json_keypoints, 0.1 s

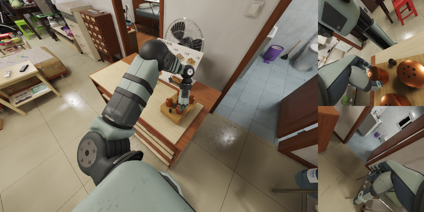R 345 -460 287, 1 -1 -100, 100 -4 1, 81, tips 13 -10 103, 18 89 104, 3 90 105, -11 90 102. L 466 215 121, 1 -1 -100, 81 58 1, 26, tips 13 -12 104, 12 -64 105, 5 -37 56, -8 -35 50. Base. Head 43 52. Camera 110 50 617, 45 42 -79, 68 -73 0
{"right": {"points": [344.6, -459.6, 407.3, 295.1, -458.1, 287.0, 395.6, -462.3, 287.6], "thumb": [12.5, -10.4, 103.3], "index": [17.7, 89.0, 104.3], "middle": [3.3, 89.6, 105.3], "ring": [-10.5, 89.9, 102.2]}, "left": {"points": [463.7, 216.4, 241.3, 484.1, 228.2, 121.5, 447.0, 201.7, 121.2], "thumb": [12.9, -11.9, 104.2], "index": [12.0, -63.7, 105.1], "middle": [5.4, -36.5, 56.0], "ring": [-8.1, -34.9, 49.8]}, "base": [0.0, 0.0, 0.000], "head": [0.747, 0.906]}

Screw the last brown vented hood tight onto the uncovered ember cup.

{"right": {"points": [344.5, -459.2, 407.4, 295.0, -457.8, 287.1, 395.5, -462.0, 287.8]}, "left": {"points": [465.3, 215.7, 240.9, 480.7, 217.7, 120.9, 450.6, 211.5, 120.9], "thumb": [13.0, -18.2, 103.6], "index": [12.7, -58.3, 104.3], "middle": [5.3, -36.5, 55.9], "ring": [-8.1, -34.9, 49.7]}, "base": [0.0, -0.1, 0.000]}
